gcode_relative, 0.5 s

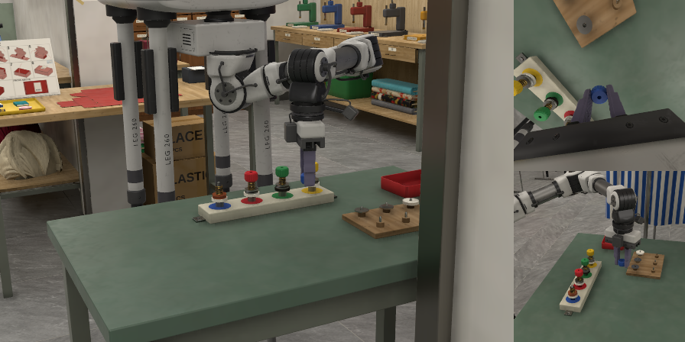R 741 -96 102, 0 -1 -100, 92 -38 0, 26. Base. Camera 1895 -846 500, -84 46 -27, 49 87 -3

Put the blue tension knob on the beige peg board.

G91 G1 X85.0 Y73.8 Z-23.3 A0.0 B0.0 C0.0 S16.3
